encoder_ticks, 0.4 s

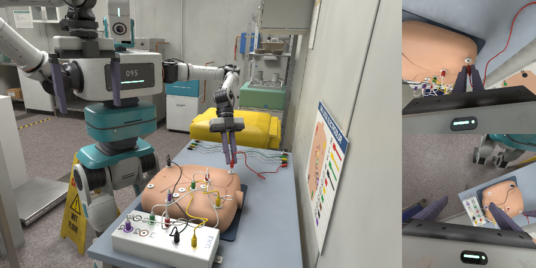R joints -22 137 47 107 135 -90 46, 370 -239 373, 0 0 -100, 0 100 0, 128. L joints 86 66 -100 123 60 -50 38, 493 205 121, 50 -28 -82, 49 87 0, 14. Torso joints 378. Base. Camera 1048 -482 538, -68 65 -34, 68 73 3
1801,3602,2584,3270,3585,1021,2567,128,3028,2805,912,3453,2736,1479,2476,14,378,0,0,2048

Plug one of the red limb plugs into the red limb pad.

1800,3602,2584,3271,3584,1023,2567,128,3022,2803,902,3451,2721,1487,2487,0,379,0,0,2048
